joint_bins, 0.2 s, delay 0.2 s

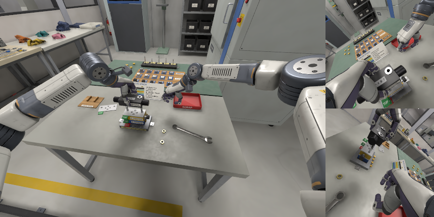R joints 104 27 -120 73 136 -42 -44, 645 -76 93, -1 0 -100, 36 93 0, 16, tips 17 25 107, 17 69 108, 6 44 74, -10 40 66, -22 39 60. L joints 77 42 -64 101 69 -77 42, 593 127 168, -12 -15 -98, -96 28 7, 50, tips 16 -16 124, 21 -82 125, 4 -81 125, -12 -80 122, -28 -77 109. Torso joints 557. Base. Head -2 43. Camera 134 -3 534, 73 -3 -68, -4 -100 0

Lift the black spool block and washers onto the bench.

128 128 128 128 128 128 128 44 128 128 128 128 128 128 128 128 128 128 128 128 128 128 128 126 137 132 132 133 128 122 93 128 128 128 128 128 128 128 128 128 128 128 128 128 128 128 128 128 128 128 128 128
